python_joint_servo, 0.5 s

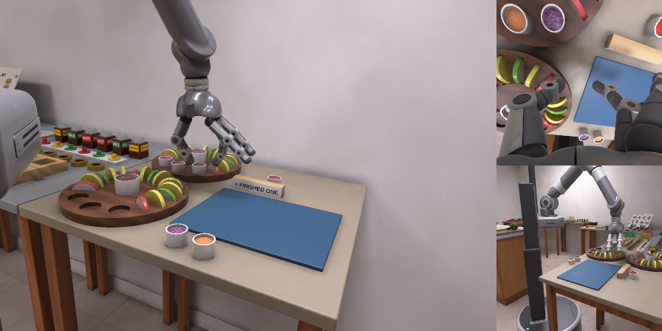R joints 28 41 -20 105 8 37 56, 449 -403 102, 2 -11 -99, -55 -83 8, 50, tips 0 -38 176, 30 124 157, 0 35 178, -30 125 157. Torso joints 871. Base. Camera -326 -196 333, 88 -38 -29, -38 -92 7
arm.servo_j([0.494, 0.710, -0.349, 1.839, 0.138, 0.644, 0.983])
arm.gripper.move(0.050)
arm.move_thumb(0.000, -0.038, 0.176)
arm.move_index(0.030, 0.124, 0.157)
arm.move_middle(0.000, 0.035, 0.178)
arm.move_ring(-0.030, 0.125, 0.157)
torso.move(0.871)
base.move(0.000, 0.000, 0.000)

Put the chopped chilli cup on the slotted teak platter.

arm.servo_j([0.704, 0.965, -0.379, 1.333, 0.065, 1.019, 0.862])
arm.move_index(0.030, 0.125, 0.157)
arm.move_middle(0.000, 0.036, 0.178)
